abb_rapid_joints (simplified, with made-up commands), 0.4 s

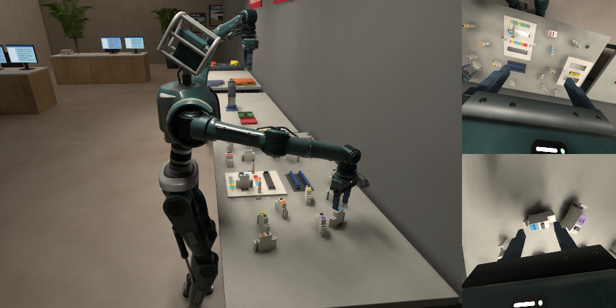R joints 87 30 -108 45 -78 74 -111, 612 -321 100, 0 0 -100, -83 -56 1, 58. L joints 161 37 -113 96 -34 109 -123, 306 175 555, 0 0 -100, 0 100 0, 110. Torso joints 485. Base. Camera 111 -1230 752, 7 90 -42, 100 -8 0
T_ROB_R: MoveAbsJ [86.6,30.1,-108.2,44.7,-77.8,74.3,-110.8], v10, fine, tool0;
T_ROB_R: g_MoveTo 58.0;
T_ROB_L: MoveAbsJ [160.6,37.2,-112.7,95.6,-33.9,108.7,-123.4], v10, fine, tool0;
T_ROB_L: g_MoveTo 110.0;
Set_torso [484.7];
Set_base [0.0,0.0,0.0];

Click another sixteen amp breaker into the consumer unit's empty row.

T_ROB_R: MoveAbsJ [83.6,28.6,-108.0,41.7,-77.9,72.2,-112.0], v80, fine, tool0;
Set_base [-0.2,0.0,0.0];
